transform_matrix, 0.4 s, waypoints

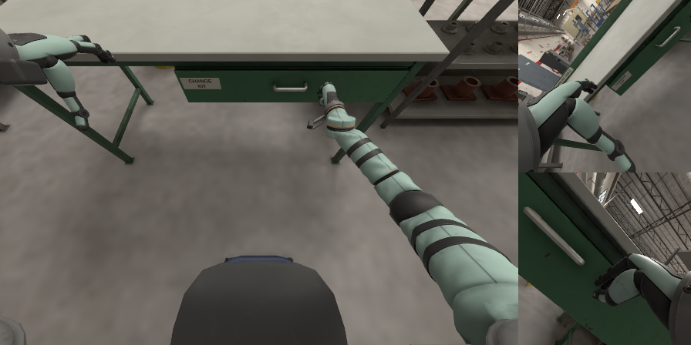R 790 -231 80, 74 2 -67, 67 1 74, 6, tips 11 27 104, 19 45 106, 3 46 106. L 490 266 336, 9 0 -100, -100 -2 -9, 81, tips 13 31 89, 18 -110 90, 3 -110 91. Base. Head 0 45. Camera 246 0 548, 42 0 -91, 0 -100 0
right matrix: -0.017 0.674 0.739 0.790 1.000 0.009 0.015 -0.231 0.004 0.739 -0.674 0.080; gripper: 0.006; thumb: 0.011 0.027 0.104; index: 0.019 0.045 0.106; middle: 0.003 0.046 0.106
left matrix: 0.020 -0.995 0.094 0.490 -1.000 -0.020 0.000 0.266 0.001 -0.094 -0.996 0.336; gripper: 0.081; thumb: 0.013 0.031 0.089; index: 0.018 -0.110 0.090; middle: 0.003 -0.110 0.091
base: 0.000 0.000 0.000
head: -0.001 0.785

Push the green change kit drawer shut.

right matrix: -0.015 0.737 0.675 0.748 1.000 0.009 0.013 -0.231 0.003 0.676 -0.737 0.095; gripper: 0.081; thumb: 0.012 -0.013 0.102; index: 0.018 0.090 0.104; middle: 0.003 0.087 0.106
left matrix: 0.019 -0.996 0.093 0.491 -1.000 -0.019 0.001 0.266 0.001 -0.093 -0.996 0.336; thumb: 0.012 0.032 0.089; middle: 0.004 -0.110 0.091
